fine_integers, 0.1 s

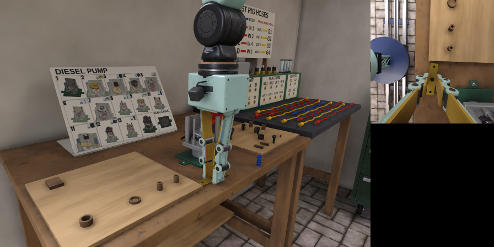R 487 18 15, 0 0 -100, 100 -8 0, 21. Camera 141 435 283, 71 -65 -26, -68 -74 1
48661,1752,1484,-23042,-21349,7,2121

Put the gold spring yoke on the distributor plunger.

48705,1745,2834,-23062,-21354,-24,1148
